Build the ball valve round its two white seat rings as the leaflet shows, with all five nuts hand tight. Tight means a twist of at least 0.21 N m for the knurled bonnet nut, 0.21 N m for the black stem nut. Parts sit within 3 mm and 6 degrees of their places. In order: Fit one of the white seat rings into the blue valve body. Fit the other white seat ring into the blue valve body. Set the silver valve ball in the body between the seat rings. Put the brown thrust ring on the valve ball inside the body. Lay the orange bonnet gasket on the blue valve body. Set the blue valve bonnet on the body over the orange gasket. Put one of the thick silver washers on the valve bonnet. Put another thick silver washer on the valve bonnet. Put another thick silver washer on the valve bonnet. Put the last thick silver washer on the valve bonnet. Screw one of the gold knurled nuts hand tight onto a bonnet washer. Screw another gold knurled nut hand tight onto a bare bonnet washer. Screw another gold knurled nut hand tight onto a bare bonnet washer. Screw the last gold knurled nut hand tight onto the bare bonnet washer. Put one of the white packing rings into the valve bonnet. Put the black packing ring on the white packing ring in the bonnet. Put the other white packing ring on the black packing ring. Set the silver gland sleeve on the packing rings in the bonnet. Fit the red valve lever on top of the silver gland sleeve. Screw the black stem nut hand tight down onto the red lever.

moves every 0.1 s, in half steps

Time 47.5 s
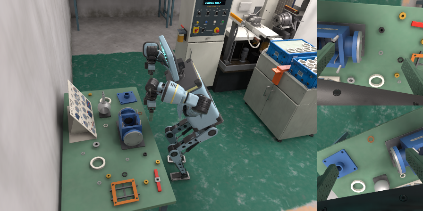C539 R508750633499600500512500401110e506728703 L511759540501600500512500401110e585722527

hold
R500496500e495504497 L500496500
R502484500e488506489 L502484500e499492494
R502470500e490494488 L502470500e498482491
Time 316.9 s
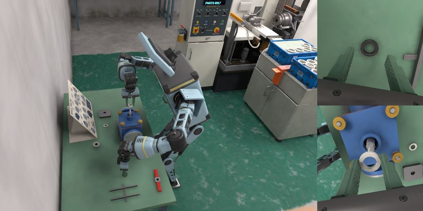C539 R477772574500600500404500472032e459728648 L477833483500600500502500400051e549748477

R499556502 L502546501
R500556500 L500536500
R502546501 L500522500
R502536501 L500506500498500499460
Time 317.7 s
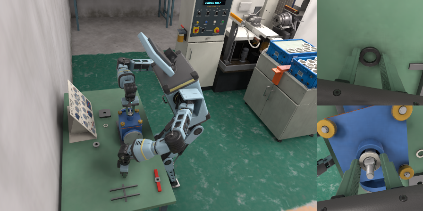C539 R477790574500600500404500472032e456737649 L477840483500600500502500400033e547751478

R500516500
hold
R500500500
hold
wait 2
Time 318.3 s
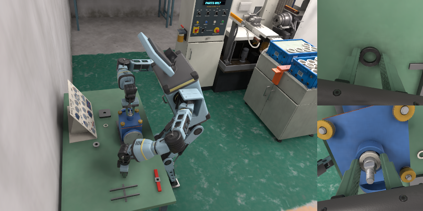C539 R477791574500600500404500472032e456738649 L477840483500600500502500400033e547751478

R500500500500500500510 L501474503e507486498
R500494500 L501448509e516474497
R502468501 L500436534e511474497
R500440500 L500434561e509478499
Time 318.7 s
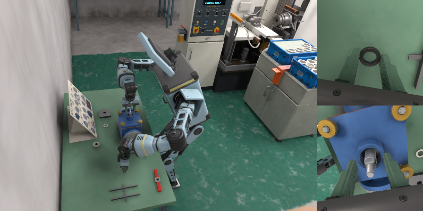C539 R477786574500600500404500472042e456737649 L477829488500600499502499400033e549747478

R496418501496500499500 L501436576e502478501
R489408503492500498508 L499440582502500501500e492472504
R460440513490500497500 L498444585
R428482521489500496500 L498444585
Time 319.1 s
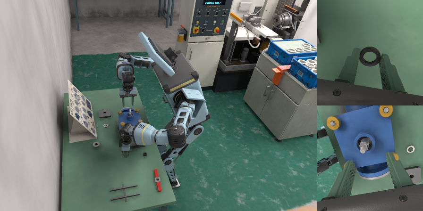C539 R471771576502600494404500472050e456729653 L477815506499600500502500400033e548742478

R414524527487500496500 L497446587
R414546527484500497500 L498442585
R416554528484500497500 L501442584e464470516
R418554528487500496500 L501444584e459460523
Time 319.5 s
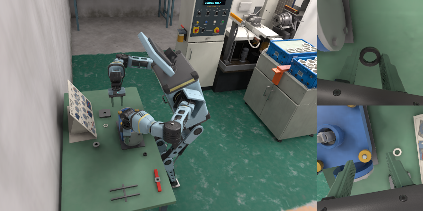C539 R452781582505598483404500472050e451738666 L477803525500600500502500400033e542736481

R418556526487500496500 L498444585e456460526
R419558525486500498500 L498442585
R428568523486500498500 L501444584
R437576520484502497500 L499442584
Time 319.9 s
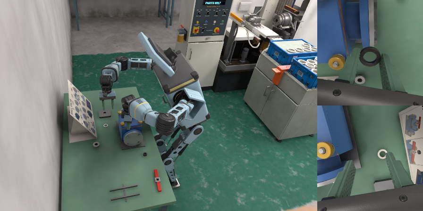C539 R435795587508596472404500472050e450749676 L477790544499600500502500400033e532728487

R453588517485502495500 L499444584
R467594511487500496500 L498444585e456456545
R482600505488500498500 L499444584e458452552
R493598502488500498500 L499442584
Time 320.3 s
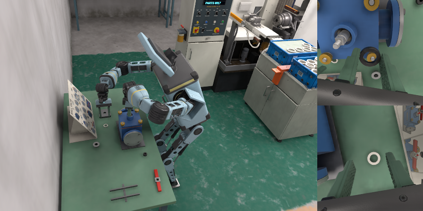C539 R428816589511592463404500472050e450763681 L477777562500600500502500400033e522718497

R498586499 L500446580
R500566500 L499454569
R503536499 L500474540
R500512500
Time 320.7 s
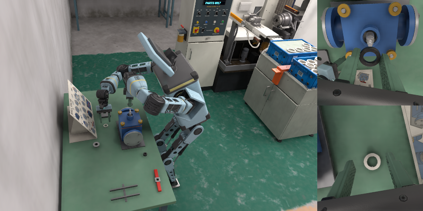C539 R428828589511591461404500472050e452771681 L477769575500600500502500400033e515712507

hold
hold
hold
hold
